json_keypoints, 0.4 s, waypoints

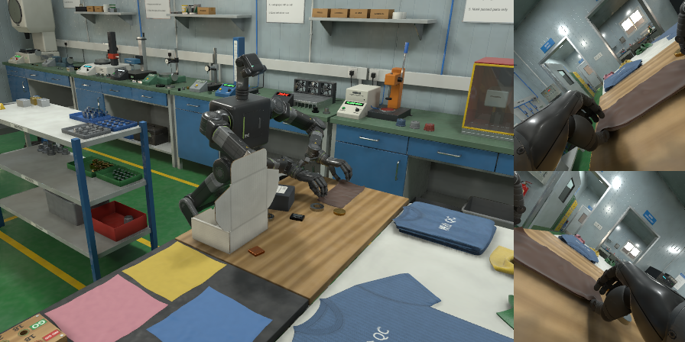R 489 27 848, 58 3 -82, 82 4 58, 17, tips 15 31 124, 21 63 125, 4 63 125, -12 62 122, -28 63 109. L 479 242 849, 57 3 -82, -82 -4 -57, 24, tips 15 -27 125, 21 -66 125, 4 -66 126, -12 -65 122, -27 -66 109. Base. Camera 1434 -1524 1659, -61 70 -36, 75 66 1
{"right": {"points": [419.6, 23.4, 946.1, 473.5, 26.1, 837.3, 503.8, 27.5, 858.7], "thumb": [15.2, 30.8, 124.0], "index": [20.6, 63.0, 125.0], "middle": [4.1, 62.7, 124.9], "ring": [-12.1, 61.8, 121.7], "little": [-27.7, 63.3, 109.2]}, "left": {"points": [410.3, 238.2, 947.6, 461.0, 240.7, 836.7, 496.7, 242.4, 861.6], "thumb": [14.8, -27.1, 124.7], "index": [21.1, -65.8, 125.4], "middle": [4.0, -65.8, 125.6], "ring": [-12.4, -64.6, 121.6], "little": [-27.3, -66.4, 108.8]}, "base": [0.0, 0.0, 0.000]}

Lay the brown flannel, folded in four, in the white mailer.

{"right": {"points": [417.0, 23.6, 952.1, 469.2, 26.1, 842.4, 500.1, 27.6, 863.6], "thumb": [15.2, 30.3, 124.3], "index": [21.0, 64.3, 125.0], "middle": [4.0, 64.4, 125.1], "ring": [-12.8, 64.8, 121.7], "little": [-27.5, 66.7, 109.0]}, "left": {"points": [408.0, 237.9, 953.2, 457.3, 240.2, 841.8, 493.0, 241.9, 865.9], "thumb": [14.9, -26.8, 124.6], "index": [21.0, -66.8, 125.5], "middle": [4.0, -66.8, 124.9], "ring": [-12.5, -67.1, 121.6], "little": [-27.8, -69.6, 109.2]}}
